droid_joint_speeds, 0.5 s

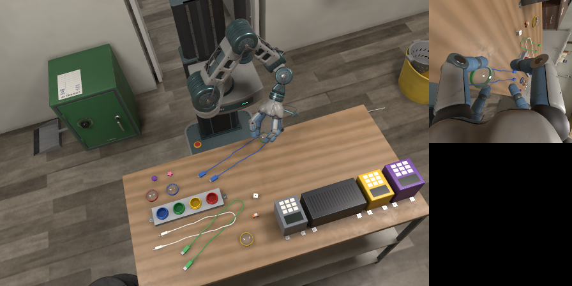R joints 28 -122 33 120 54 54 147, 379 107 882, 52 -53 -67, -18 -83 52, 68, tips 0 -47 157, 40 0 156, 0 40 156, -46 0 157. Torso joints 558. Base. Camera 1169 -155 2186, -53 4 -84, 26 96 -12

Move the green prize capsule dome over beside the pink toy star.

[0.57, -0.17, -0.24, 0.47, -0.22, -0.15, 0.27, 0.60, 0.000, -0.002, 0.002, 0.001, 0.000, 0.002, 0.000, 0.000, 0.000, -0.003, -0.002, 0.002, 0.000, 0.000, 0.000, 0.000]
